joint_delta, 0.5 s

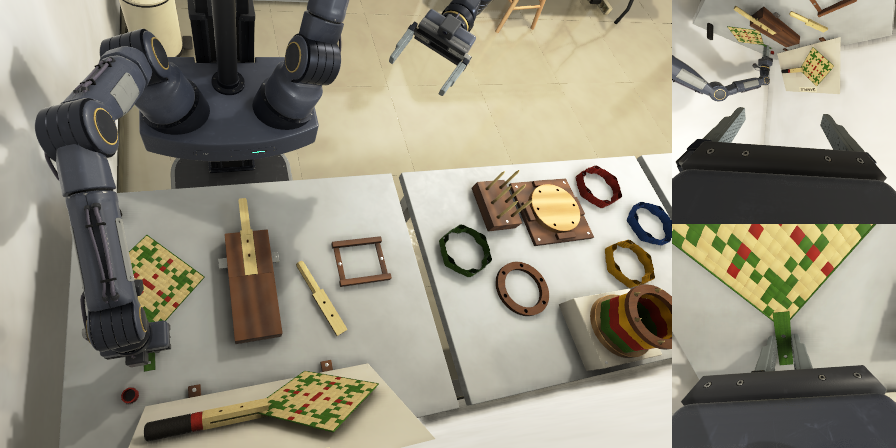R joints 0 64 -2 48 -20 69 6, 655 -224 12, 0 0 -100, 0 100 0, 21. L joints 11 -26 -41 106 42 91 79, 266 362 368, 67 -68 -31, 71 71 -2, 110. Torso joints 434. Base. Camera 835 -40 942, -39 25 -88, 20 96 19

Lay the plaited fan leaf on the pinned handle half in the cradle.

R495487500496501518499479 L500499500500500500500500 B500500500
